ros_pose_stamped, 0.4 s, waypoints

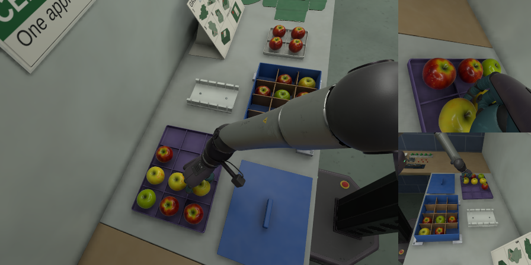R 599 218 58, 1 1 -100, 70 71 2, 37, tips 15 12 125, 15 83 126, 6 44 63, -10 42 56, -22 42 51. Base. Camera 451 376 770, 27 -42 -87, -94 -33 -13
pose: {position: {x: 0.5994, y: 0.2176, z: 0.0578}, orientation: {x: 0.379, y: 0.925, z: 0.007, w: 0.005}}
gripper: {position: 0.0371}
thumb: {thumb_x: 0.0151, thumb_y: 0.0116, thumb_z: 0.1245}
index: {index_x: 0.0151, index_y: 0.0831, index_z: 0.1256}
middle: {middle_x: 0.0061, middle_y: 0.0445, middle_z: 0.0631}
ring: {ring_x: -0.0101, ring_y: 0.0425, ring_z: 0.0561}
little: {little_x: -0.0218, little_y: 0.0416, little_z: 0.0511}
base: {forward: 0.0000, left: 0.0000, turn_left: 0.000}

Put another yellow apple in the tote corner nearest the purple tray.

pose: {position: {x: 0.5807, y: 0.1740, z: 0.1388}, orientation: {x: 0.379, y: 0.925, z: 0.007, w: 0.004}}
gripper: {position: 0.0217}
thumb: {thumb_x: 0.0160, thumb_y: 0.0243, thumb_z: 0.1235}
index: {index_x: 0.0158, index_y: 0.0706, index_z: 0.1248}
middle: {middle_x: 0.0061, middle_y: 0.0440, middle_z: 0.0631}
ring: {ring_x: -0.0106, ring_y: 0.0421, ring_z: 0.0566}
little: {little_x: -0.0214, little_y: 0.0415, little_z: 0.0510}
